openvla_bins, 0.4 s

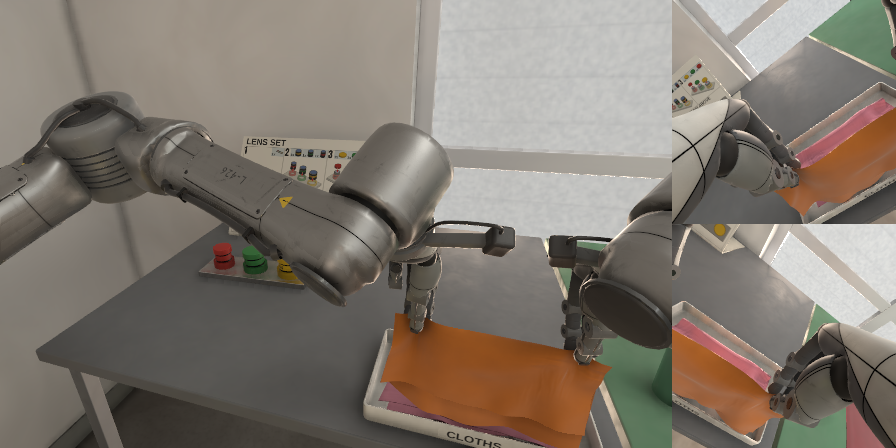R 272 135 423, 3 92 40, 31 -38 87, 0, tips 17 42 134, 26 56 135, 6 55 135, -11 46 62. L 101 115 479, 3 92 40, -31 38 -87, 0, tips 17 -43 136, 27 -56 136, 6 -56 136, -11 -46 62. Base. Camera 1338, -2 -92 -40

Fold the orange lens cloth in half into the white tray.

127 128 128 128 128 128 0 128 128 128 128 128 128 128 128 128 128 128 128 127 129 128 128 128 128 0 128 128 128 128 128 128 128 128 128 128 128 128 128 128 128
